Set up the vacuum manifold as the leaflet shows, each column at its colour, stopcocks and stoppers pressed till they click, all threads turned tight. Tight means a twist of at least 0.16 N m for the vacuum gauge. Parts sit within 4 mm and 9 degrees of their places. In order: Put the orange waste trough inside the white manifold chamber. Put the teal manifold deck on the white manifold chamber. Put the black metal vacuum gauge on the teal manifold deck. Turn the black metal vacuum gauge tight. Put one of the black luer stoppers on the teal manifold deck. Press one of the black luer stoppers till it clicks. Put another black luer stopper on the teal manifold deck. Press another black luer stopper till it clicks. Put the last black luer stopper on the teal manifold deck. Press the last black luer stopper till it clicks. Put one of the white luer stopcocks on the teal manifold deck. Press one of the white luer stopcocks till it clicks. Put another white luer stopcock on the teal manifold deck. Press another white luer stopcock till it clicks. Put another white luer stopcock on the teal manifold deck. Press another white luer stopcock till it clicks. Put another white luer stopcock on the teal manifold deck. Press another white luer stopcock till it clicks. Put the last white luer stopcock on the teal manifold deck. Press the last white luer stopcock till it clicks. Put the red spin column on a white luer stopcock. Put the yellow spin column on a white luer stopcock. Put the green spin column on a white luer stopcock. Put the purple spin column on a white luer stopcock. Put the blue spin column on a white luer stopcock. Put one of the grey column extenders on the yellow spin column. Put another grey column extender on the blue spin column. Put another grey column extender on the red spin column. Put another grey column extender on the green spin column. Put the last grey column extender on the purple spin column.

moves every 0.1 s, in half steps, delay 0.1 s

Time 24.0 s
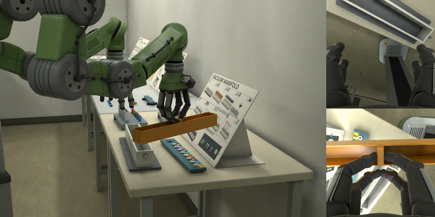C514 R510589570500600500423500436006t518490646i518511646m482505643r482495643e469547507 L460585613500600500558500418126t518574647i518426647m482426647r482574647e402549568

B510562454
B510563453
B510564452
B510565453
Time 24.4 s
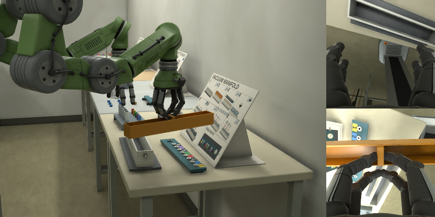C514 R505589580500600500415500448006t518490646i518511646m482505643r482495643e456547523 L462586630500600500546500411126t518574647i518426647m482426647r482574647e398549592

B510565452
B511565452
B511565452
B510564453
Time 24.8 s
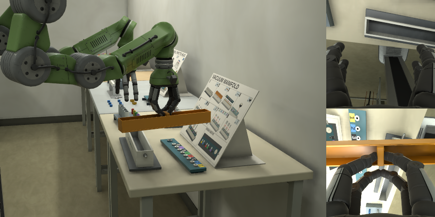C514 R502589591500600500408500461006t518490646i518511646m482505643r482495643e446547542 L466585647500600500532500405126t518574647i518426647m482426647r482574647e398549618

B509562454
B509560456
B509558458
B509556459
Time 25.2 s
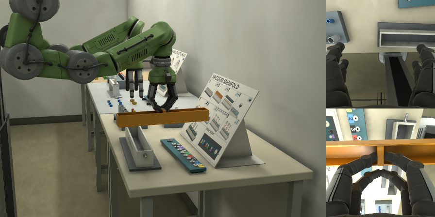C514 R500589602500600500404500473006t518490646i518511646m482505643r482495643e438547561 L473586662500600500519500402126t518574647i518426647m482426647r482574647e401549643

B509553460
B508550463
B507547465
B506543468
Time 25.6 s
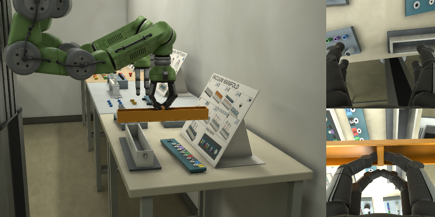C514 R501589611500600500401500485006t518490646i518511646m482505643r482495643e434547578 L480586674500600500508500400126t518574647i518426647m482426647r482574647e407549664

B505540471
B505536474
B504531477
B504526481
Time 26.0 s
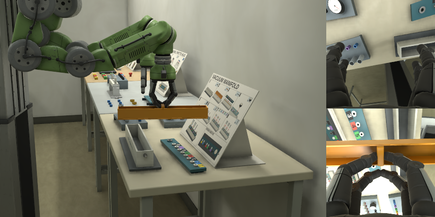C514 R501589617500600500400500493006t518490646i518511646m482505643r482495643e431547591 L486586682500600500499500400126t518574647i518426647m482426647r482574647e413549679

B503522484
B502517487
B501512491
B501507495
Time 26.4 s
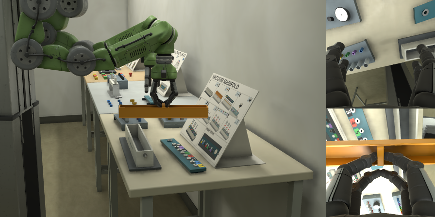C514 R502589621499600500400499498006t518490646i518511646m482505643r482495643e431547598 L490586686500600500495500400126t518574647i518426647m482426647r482574647e417549687

hold
hold
R498494497 L511498514500494500500
R497490499500502500500 L527496537500486500500
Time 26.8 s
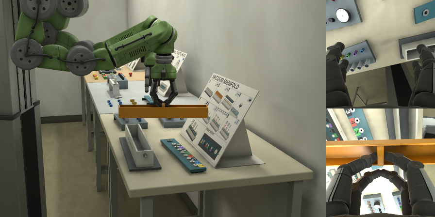C514 R502589621500600500400500498006t518490646i518511646m482505643r482495643e431547600 L490586686500600500494500400126t518574647i518426647m482426647r482574647e417549689

R494482501500510500500 L546498561500480500500
R490478503500520500500 L558504577500474500500
R486486504500528500500 L561510582502472499500
R483500503500532500500 L558516577501474497500e558502523
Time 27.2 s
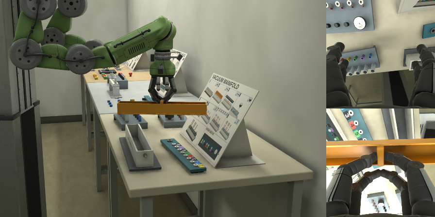C514 R501586621500600500400500509006t518490646i518511646m482505643r482495643e430546599 L501586700499600500511500401126t518574647i518426647m482426647r482574647e427548691

R481508500500536500500e496506500 L545516559501480497500e546500522
R480512498500536500500 L529510541501486497500e530498515
R480512498500536500500 L512504521502492496500
R478512499498536501500
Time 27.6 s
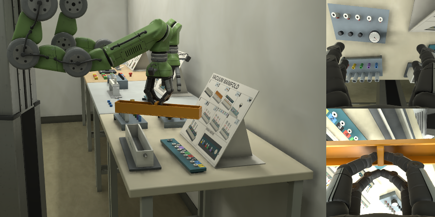C514 R497588621500600500406500534006t518490646i518511646m482505643r482495643e427548599 L510590712499600499524499403126t518574647i518426647m482426647r482574647e437548696

R478512499500536500500 L498498497502500499500
R480514498500536500500e486510497
R483514499501536502500e486504497
R483514499500536500500e485504495
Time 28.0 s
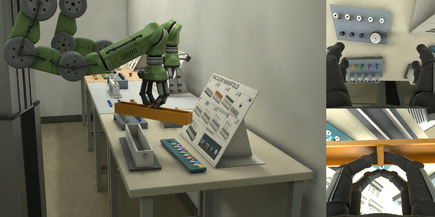C514 R493591621500600500419500559006t518490646i518511646m482505643r482495643e424552598 L510590712500600500525500403126t518574647i518426647m482426647r482574647e437548696

R480514498500536500500
R479512496500536500500
R479512496500536500500e484508496
R479512496500536500500e483504494
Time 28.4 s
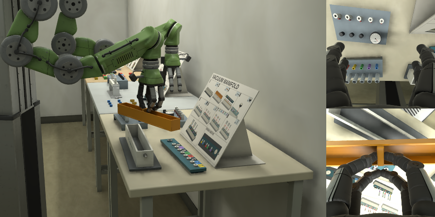C514 R490594621500600500438500578006t518490646i518511646m482505643r482495643e420554597 L510590712500600500525500403126t518574647i518426647m482426647r482574647e437548696

R479512496500534500500e483504494 L497498499
R479514496500534500500e483506494
R478516499500536500500
R479520496500534500500
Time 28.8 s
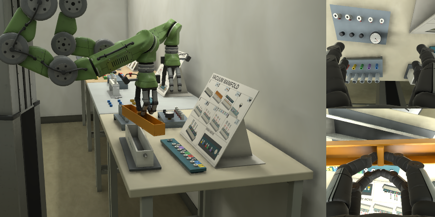C514 R485597620500600500461500592006t518490646i518511646m482505643r482495643e416555596 L510590712500600500525500403126t518574647i518426647m482426647r482574647e437548696

R482528497500528500500
R486534497501520502500
R492526498501510502500
R497512499500504500500
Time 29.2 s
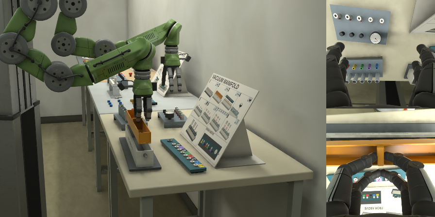C514 R482604620499600501479499598006t518490646i518511646m482505643r482495643e412560595 L510590712500600500525500403126t518574647i518426647m482426647r482574647e437548696

R498506501
R497504499
hold
hold
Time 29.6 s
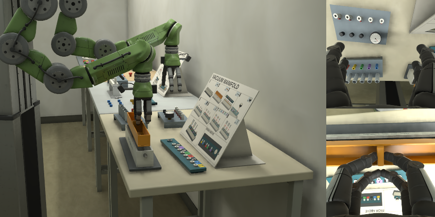C514 R482606620499600500479499598006t518490646i518511646m482505643r482495643e412562595 L510590712500600500525500403126t518574647i518426647m482426647r482574647e437548696

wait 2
L497498499
hold
L496498498
hold
L497498499
hold
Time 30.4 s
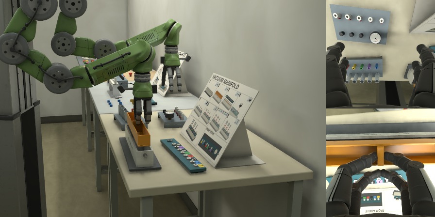C514 R482606620499600500479499598006t518490646i518511646m482505643r482495643e412562595 L510589712500600500525500403126t518574647i518426647m482426647r482574647e437548696

R499502498
R499508498
R499512498
R499510498
R500508500
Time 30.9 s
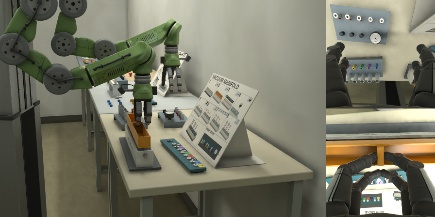C514 R482607619499600500479500598006t518490646i518511646m482505643r482495643e412563594 L510590712500600500525500403126t518574647i518426647m482426647r482574647e437548696

R498508501
R497508499
R497504499
R497502499
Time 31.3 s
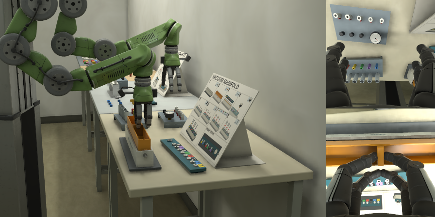C514 R483610620499600500479499598006t518490646i518511646m482505643r482495643e412564594 L510590712500600500525500403126t518574647i518426647m482426647r482574647e437548696

hold
hold
hold
R499506498
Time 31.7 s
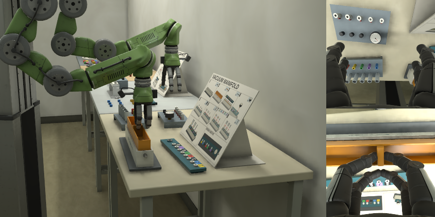C514 R483610620499600500479499598006t518490646i518511646m482505643r482495643e412564594 L510590712500600500525500403126t518574647i518426647m482426647r482574647e437548696

R499516498
R499524498
R500528500
R500532500
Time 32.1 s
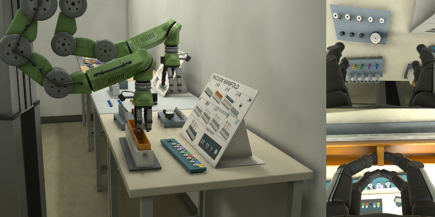C514 R483614619499600500479500598006t518490646i518511646m482505643r482495643e412565594 L510590712500600500525500403126t518574647i518426647m482426647r482574647e437548696

R497532499
R497528499
R497522499
R497516499
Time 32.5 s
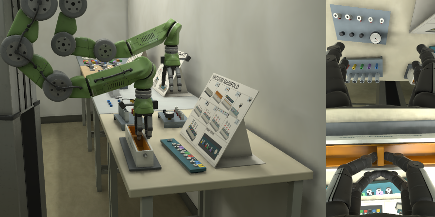C514 R483621620499600500479499598006t518490646i518511646m482505643r482495643e411568594 L510590712500600500525500403126t518574647i518426647m482426647r482574647e437548696

R499508498
R497502499
R497500499
hold
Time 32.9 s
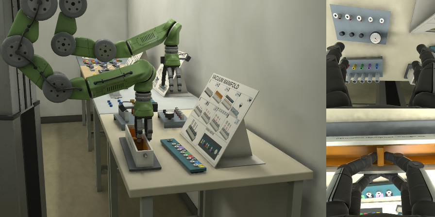C514 R483623620499600500479499598006t518490646i518511646m482505643r482495643e411569594 L510590712500600500525500403126t518574647i518426647m482426647r482574647e437548696

hold
Rt500511496i500483493m500488494r500512494
Rt500501500i500499500m500499500r500501500
Rt500499500i500501500m500501500r500499500
Rt500499500i500501500m500501500r500499500
Rt500498499i500501499m500502499r500498499
Rt500498499i500502499
Rt500494500i500506500m500507501r500493501
Rm500509502r500491502
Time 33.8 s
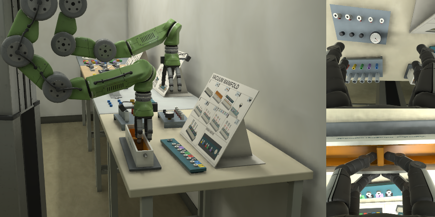C514 R483623620499600500479499598013t518486646i518514646m482508643r482492643e411569594 L510590712500600500525500403126t518574647i518426647m482426647r482574647e437548696

Ri500504501m500509503r500491503
Rm500506502r500494502
R497484499
R497454499
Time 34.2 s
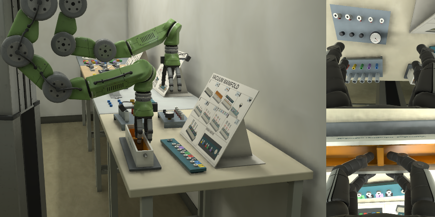C514 R483623620499600500479499598022t518481646i518519646m482517646r482483646e411569594 L510590712500600500525500403126t518574647i518426647m482426647r482574647e437548696

R499438498m500501500r500499500
R499440498
R497452499
R497464499
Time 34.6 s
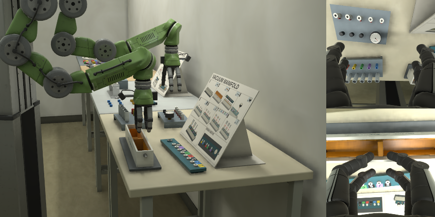C514 R483611619500600501479499598022t518481646i518519646m482518646r482482646e412565594 L510590712500600500525500403126t518574647i518426647m482426647r482574647e437548696

R500476500
hold
R497498499
hold
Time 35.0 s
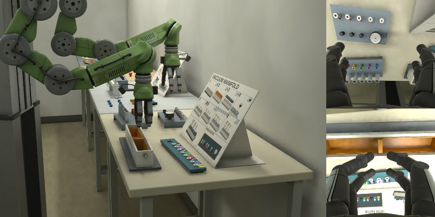C514 R483607620499600500479499598022t518481646i518519646m482518646r482482646e413563595 L510590712500600500525500403126t518574647i518426647m482426647r482574647e437548696

hold
B496501500
B484502500
B470502500
R488494500499500498500 B463502500
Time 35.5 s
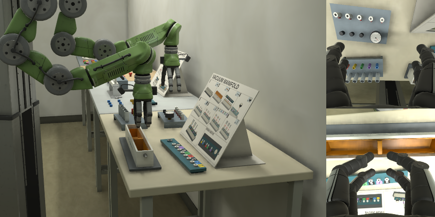C514 R482607620499600501479499598022t518481646i518519646m482518646r482481646e410563595 L508590713499600500525500403126t518574647i518426647m482426647r482574647e435548696

R484492500 B469502500
L490494499 B484502500
hold
hold
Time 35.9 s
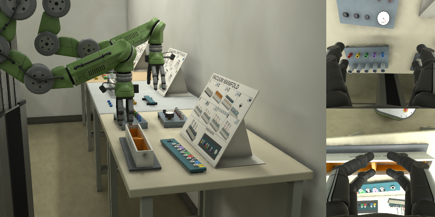C514 R465605622501600500479500598022t518481646i518519646m482518646r482482646e397563597 L491588715501600500525500403126t518574647i518426647m482426647r482574647e422548698

hold
hold
hold
hold
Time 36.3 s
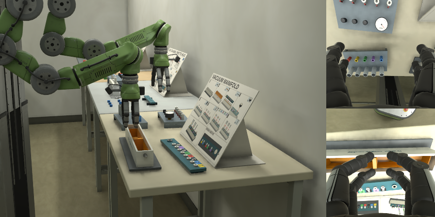C514 R471608622499600500479500598022t518481646i518519646m482518646r482482646e399563597 L498591714499600500525500403126t518574647i518426647m482426647r482574647e423548698

hold
hold
hold
R520504495500512500500t500497500i500502500m500503500r500497500 L506502499
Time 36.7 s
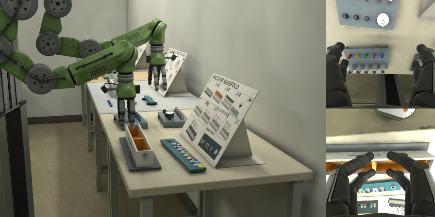C514 R467606622500600500479500598022t518481646i518519646m482518646r482482646e398563597 L494589715500600500525500403126t518574647i518426647m482426647r482574647e423548698

R533506492500526500500t500492500i500508500m500509500r500491500
R547506488500542500500t500486500i500513500m500514500r500486500
R559506486500554500500t500483500i500517500m500517500r500483500
R571508483499564498500t500482500i500519500m500519500r500481500
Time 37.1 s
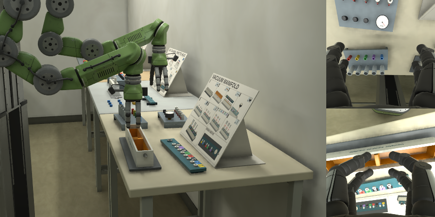C514 R475608620499600500497500600036t518474646i518525647m482525646r482475646e404564598 L495589715500600500525500403126t518574647i518426647m482426647r482574647e423548698

R580508482499568498500
R585510482501570497500i500508500m500508500r500492500
R585510482501570497500t500498500
R582514481501570497500
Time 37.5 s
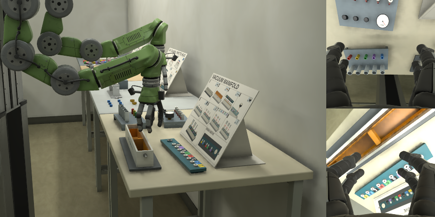C514 R492610617499600500545500589071t518456646i518543647m482543646r482457646e419564600 L495589715500600500525500403126t518574647i518426647m482426647r482574647e423548698

R579520481501568497500
R578530482499568498500
R574538484499564498500
R557544487501550497500
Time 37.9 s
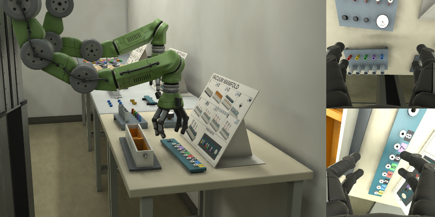C514 R510615613499600500583501555071t518456646i518543647m482544646r482456646e435562601 L495589715500600500525500403126t518574647i518426647m482426647r482574647e422548698

R539548491501534497500
R517538497501516497500
R502524499
R497510499501500497500
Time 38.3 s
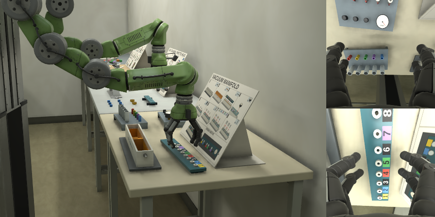C514 R520625612498600500595501531072t518456646i518544647m482544646r482456646e444559601 L495589715500600500525500403126t518574647i518426647m482426647r482574647e422548698

R496502498
hold
R497500499 L499500498
R497500499
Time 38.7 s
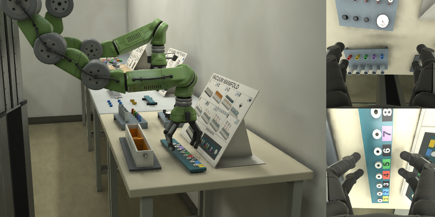C514 R520626612499600500595500530072t518456646i518544647m482544646r482456646e443559601 L495589715500600500525500403126t518574647i518426647m482426647r482574647e422548698

R492510498
R487522498
R487526498
R495524499
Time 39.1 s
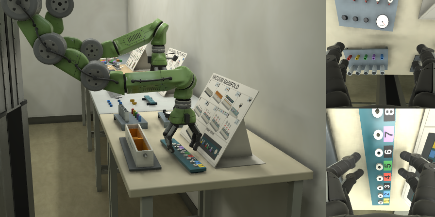C514 R519629612499600500595500531072t518456646i518544647m482544646r482456646e442561601 L495590715500600500525500403126t518574647i518426647m482426647r482574647e422548698

R497520499
R497514499
R499506498
hold
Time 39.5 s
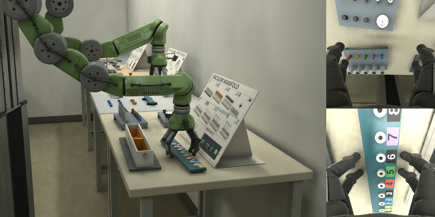C514 R518633612499600500595500531072t518456646i518544647m482544646r482456646e442561601 L495589715500600500525500403126t518574647i518426647m482426647r482574647e422548698

L497498499
hold
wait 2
Rt500506500i500494500m500494500r500506500
Rt500511500i500490500m500489500r500511500
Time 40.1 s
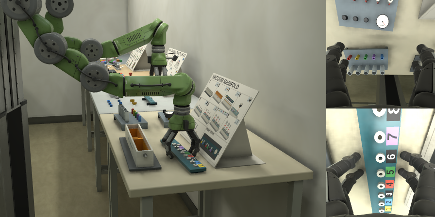C514 R518634611500600501595500531071t518456646i518543647m482543646r482457646e442561601 L495589715500600500525500403126t518574647i518426647m482426647r482574647e422548698

Rt500512499i500483498m500483498r500517498
Rt500501500i500499500m500499500r500501500
Rt500505499i500493499m500493499r500507499
Rt500519495i500474493m500474493r500527493
Rt500532489i500457483m500457483r500544483
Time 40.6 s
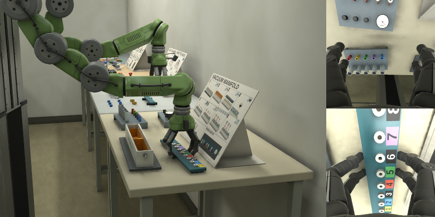C514 R518634611500600501595500531055t518465646i518535646m482535646r482465646e442561601 L495589715500600500525500403126t518574647i518426647m482426647r482574647e422548698

Rt500534487i500453479m500453479r500547479
R497490499t500529491i500458484m500458484r500541484
R497480499t500525493i500464488m500464488r500536488
R496460500499496498500t500521494i500468490m500468490r500531490
R491440501499486498500t500519496i500471492m500471492r500528492
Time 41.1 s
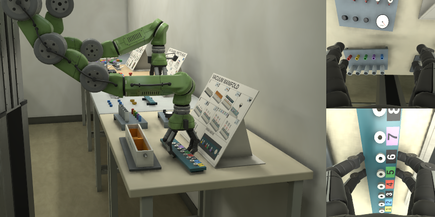C514 R518632611499600500595500531051t518467646i518534646m482534646r482467646e442561601 L495590715500600500525500403126t518574647i518426647m482426647r482574647e422548698

R485422502500472500500t500517496i500474493m500473493r500526493
R479410503501458502500m500474493r500525493
R474414504501448502500i500475494m500475494
R474432504500446500500t500516497i500476494r500524494
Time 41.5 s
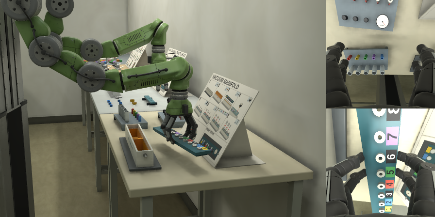C514 R515617612500600500588500548052t518466646i518534646m482534646r482466646e439561600 L495589715500600500525500403126t518574647i518426647m482426647r482574647e422548698

R473454505500446500500
R473474505498444501500
R473488505499444503500
R473492505499446503500i500477494m500477494r500523494
